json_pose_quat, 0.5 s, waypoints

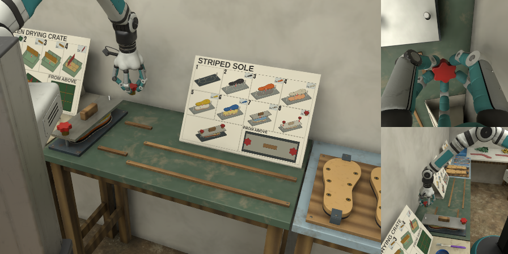R 699 -198 127, 12 -2 -99, 14 -99 3, 40, tips 0 -27 146, 26 -9 146, 17 23 146, -17 23 146, -26 -9 146. Base. Camera -644 -378 767, 85 -3 -52, -2 -100 1
{"arm": {"position": [0.699, -0.198, 0.127], "rotation": [0.012, 0.996, 0.073, 0.059], "gripper": 0.040, "thumb": [0.000, -0.027, 0.146], "index": [0.026, -0.009, 0.146], "middle": [0.017, 0.023, 0.146], "ring": [-0.017, 0.023, 0.146], "little": [-0.026, -0.009, 0.146]}, "base": [0.000, 0.000, 0.000]}

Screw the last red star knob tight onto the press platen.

{"arm": {"position": [0.716, -0.110, 0.121], "rotation": [0.008, 0.991, 0.123, 0.059], "gripper": 0.025, "thumb": [0.000, -0.019, 0.142], "index": [0.013, -0.004, 0.141], "middle": [0.010, 0.014, 0.141], "ring": [-0.009, 0.012, 0.141], "little": [-0.014, -0.005, 0.141]}}
